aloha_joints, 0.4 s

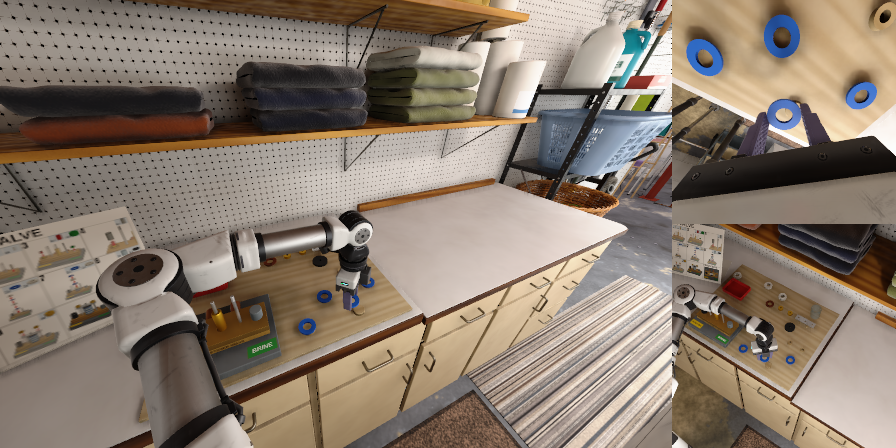R joints -26 105 89 112 76 86 48, 627 -237 71, 0 0 -100, 71 -70 0, 45. Torso joints 675. Base. Camera 253 -35 556, 79 -33 -51, -39 -92 0
[-0.452, 1.828, 1.546, 1.963, 1.327, 1.493, 0.844, 0.41, 0.675, 0.000, 0.000, 0.000]

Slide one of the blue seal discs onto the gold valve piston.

[-0.728, 1.865, 1.410, 2.018, 1.237, 1.583, 1.034, 0.28, 0.674, 0.000, 0.000, 0.000]
